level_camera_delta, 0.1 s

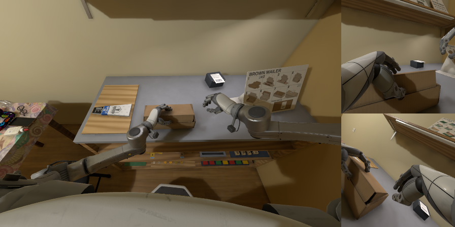R 193 479 405, -27 86 42, -47 -50 73, 12, tips 16 36 134, 25 64 135, 7 64 135, -11 65 131. L -6 559 409, 69 61 38, 4 49 -87, 55, tips 13 -15 134, 25 -86 136, 7 -86 135, -11 -89 132. Base. Head 5 53. Camera 1491, 0 80 60, 100 0 0

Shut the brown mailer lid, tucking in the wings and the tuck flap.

R500501501500500500499t500500500i500499500r500500500 L506506497484500500509t500504500i500494500m500494500r499498500 B500500500 E501500
